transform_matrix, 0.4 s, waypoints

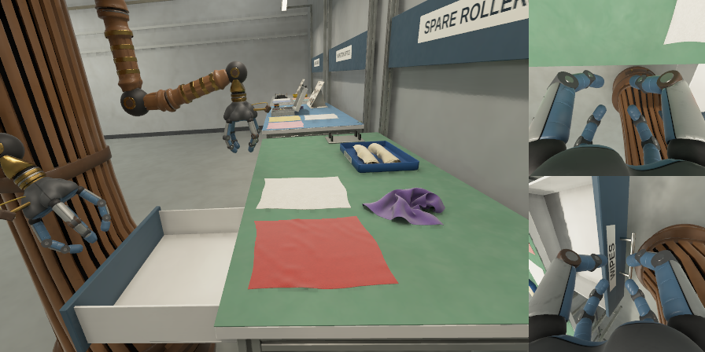R 140 -257 826, 53 0 -85, -60 70 -38, 55, tips 0 -37 179, 37 0 178, 0 38 178, -37 0 179. L 488 238 923, 0 0 -100, 70 -71 0, 70, tips 0 45 179, 44 0 179, 0 -45 179, -44 0 179. Base. Camera 661 -839 1186, -8 94 -34, 100 6 -7
right matrix: -0.599 -0.604 0.526 0.140 -0.712 0.702 -0.004 -0.257 -0.367 -0.377 -0.851 0.826; gripper: 0.055; thumb: 0.000 -0.037 0.179; index: 0.037 0.000 0.178; middle: 0.000 0.038 0.178; ring: -0.037 0.000 0.179
left matrix: 0.710 0.704 0.000 0.488 0.704 -0.710 0.003 0.238 0.002 -0.002 -1.000 0.923; gripper: 0.070; thumb: 0.000 0.045 0.179; index: 0.044 0.000 0.179; middle: 0.000 -0.045 0.179; ring: -0.044 0.000 0.179
base: 0.000 0.000 0.000

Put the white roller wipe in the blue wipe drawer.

right matrix: -0.600 -0.605 0.523 0.144 -0.712 0.702 -0.004 -0.257 -0.364 -0.375 -0.853 0.924; thumb: 0.000 -0.038 0.179; index: 0.038 0.000 0.178
left matrix: 0.716 0.698 0.003 0.488 0.698 -0.716 0.003 0.237 0.004 0.000 -1.000 0.924; middle: 0.000 -0.044 0.179
